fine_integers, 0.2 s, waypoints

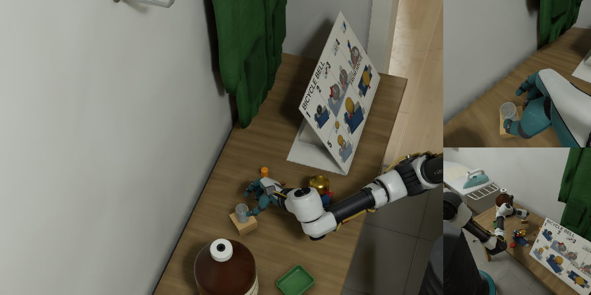R 433 -544 112, 65 -23 -72, -32 -95 0, 31, tips 15 15 124, 15 79 125, 6 44 74, -10 40 66, -21 39 60. Base. Camera 774 441 1727, -17 -59 -79, -92 39 -9
43294,-54423,11238,27674,-4578,11093,3122,1514,1484,12422,1516,7859,12507,634,4353,7430,-1005,4017,6582,-2138,3889,5958,0,0,0

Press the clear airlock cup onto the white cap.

44251,-54607,9065,27778,-4640,11094,2626,1514,2084,12422,1516,7359,12507,634,4353,7329,-1005,4017,6482,-2138,3889,5858,-10,14,1
